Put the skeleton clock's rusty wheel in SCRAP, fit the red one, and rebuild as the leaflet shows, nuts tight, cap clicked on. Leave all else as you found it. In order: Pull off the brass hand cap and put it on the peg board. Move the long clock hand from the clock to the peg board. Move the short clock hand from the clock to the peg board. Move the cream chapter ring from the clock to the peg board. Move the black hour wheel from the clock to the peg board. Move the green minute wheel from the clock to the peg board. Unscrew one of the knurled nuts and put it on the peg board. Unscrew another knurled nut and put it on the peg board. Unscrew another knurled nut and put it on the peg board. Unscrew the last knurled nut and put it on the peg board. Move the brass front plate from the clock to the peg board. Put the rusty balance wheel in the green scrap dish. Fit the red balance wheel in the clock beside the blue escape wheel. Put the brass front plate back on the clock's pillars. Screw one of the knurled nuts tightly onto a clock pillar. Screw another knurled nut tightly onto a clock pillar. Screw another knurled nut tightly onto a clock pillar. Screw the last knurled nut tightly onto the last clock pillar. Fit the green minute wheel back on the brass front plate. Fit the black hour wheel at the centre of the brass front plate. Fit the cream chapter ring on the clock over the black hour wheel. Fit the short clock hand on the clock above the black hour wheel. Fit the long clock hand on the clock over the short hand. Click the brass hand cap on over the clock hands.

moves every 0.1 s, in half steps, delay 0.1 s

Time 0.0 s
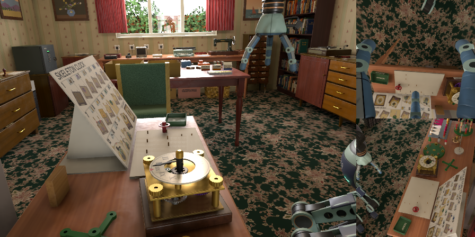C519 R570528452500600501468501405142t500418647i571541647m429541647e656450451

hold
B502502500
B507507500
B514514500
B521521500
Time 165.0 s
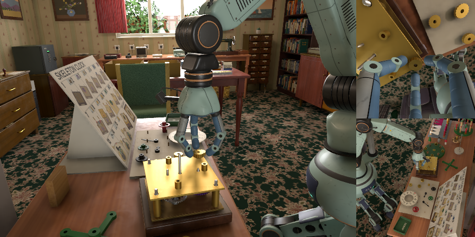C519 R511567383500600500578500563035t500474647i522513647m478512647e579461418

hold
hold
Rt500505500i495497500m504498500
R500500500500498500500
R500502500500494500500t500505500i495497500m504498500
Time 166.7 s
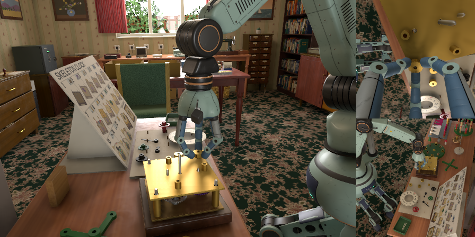C519 R511568383500600500413500549019t500483646i515509646m485509646e579461418

R501498502500388500500
R501498502500388500500
R501498502500386500500
R501498502498386501500
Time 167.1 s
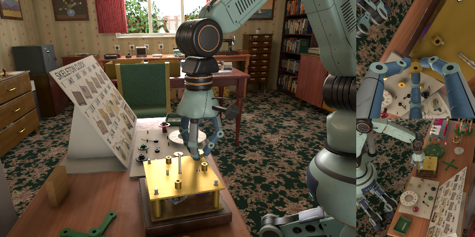C519 R511568383500600500406500467019t500483646i515509646m485509646e579461418

R498498501498388501500
R498498501501388502500
R500498500501388502500
R500498500500386500500
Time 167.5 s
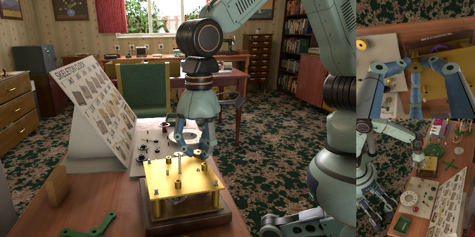C519 R511568383500600500461500408019t500483646i515509646m485509646e579461418

R498498501500388500500
R498498501499388503500
R500498500499386503500
R500498500500386500500
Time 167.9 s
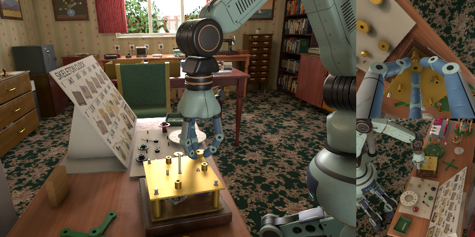C519 R511568383500600500543500410019t500483646i515509646m485509646e579461418

R500498500500388500500
R500498500500388500500
R500498500499388503500
R500498500498386501500
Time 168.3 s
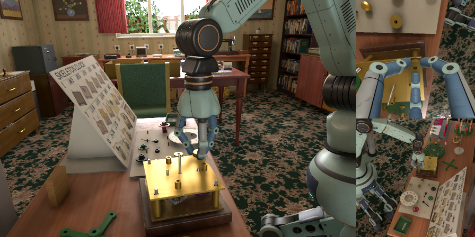C519 R511568383500600500596500471019t500483646i515509646m485509646e579461418

R500498500500394500500
R500498500500432500500
hold
Rt500511495i486492493m513492493
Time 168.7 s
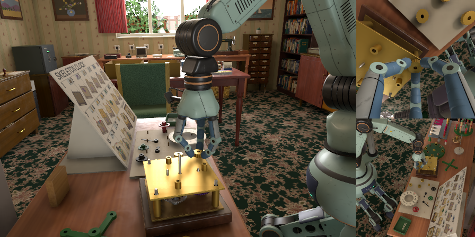C519 R511567383500600500595500532019t500483646i515509646m485509646e579461418

R500498500500500500500t500509496i488494494m511493494
hold
Rt500507497i491495496m508495496
R502500499500502500500t500502499i497498499m503498499
R502500499500504500500t500499500i501500500m499500500
R500500500500506500500t500497500i503501500m498502500
R500500500500516500500t500496500i503502500m497502500
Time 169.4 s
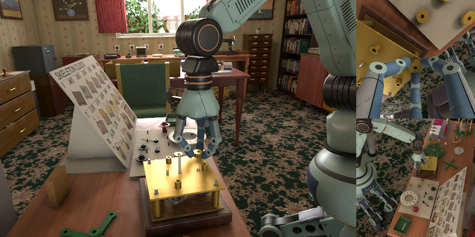C519 R511567383500600500595500531021t500481647i516510647m484509647e579461418

R500500500500552500500
R500500500500590500500i502501500
R500500500500610500500
R500500500502614499500
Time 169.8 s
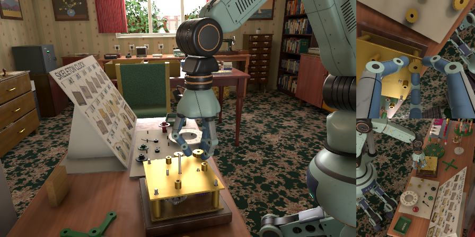C519 R511567383500600500600500494028t500477647i519511647m481511647e579461418

R500500500501612497500
R500500500499612498500
R500500500500612500500
R500500500500612500500
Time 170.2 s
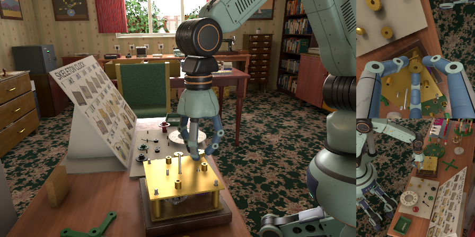C519 R511567383500600500561500421029t500477647i520511647m481511647e579461418

R500500500500614500500m499501500
R500500500501612497500
R500500500501612497500
R500500500500612500500
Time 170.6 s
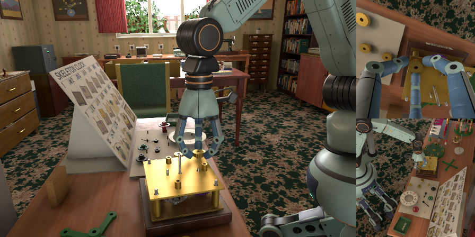C519 R511567383500600500482500402030t500477647i520511647m480512647e579461418

R500500500500614500500
R500500500500614500500
R500500500500612500500
R500500500500612500500
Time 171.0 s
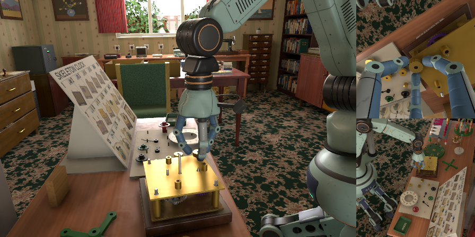C519 R511567383500600500414500448030t500477647i520511647m480512647e579461418

R500500500499612498500
R500500500499612498500
R500500500500612500500
R500500500500612500500
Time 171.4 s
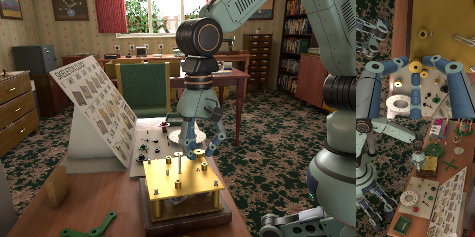C519 R511567383500600500404500529030t500477647i520511647m480512647e579461418

R500500500500612500500
R500500500499612498500
R500500500499612498500
R500500500502612499500
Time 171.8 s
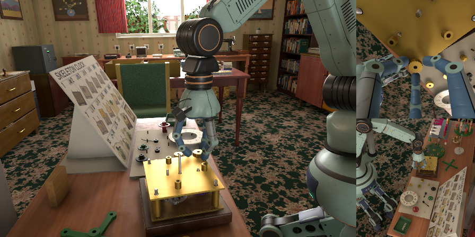C519 R511567383500600500458500591030t500477647i520511647m480512647e579461418

R500500500502612499500
R500500500500612500500
R500500500500612500500
R500500500500606500500
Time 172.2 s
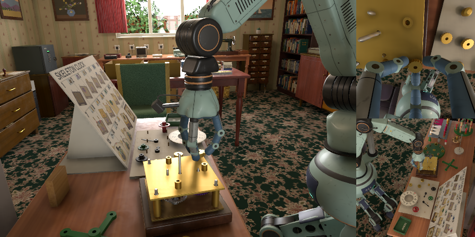C519 R511567383500600500540500592030t500477647i520511647m480512647e579461418

R500500500500566500500
R500500500500524500500
hold
hold
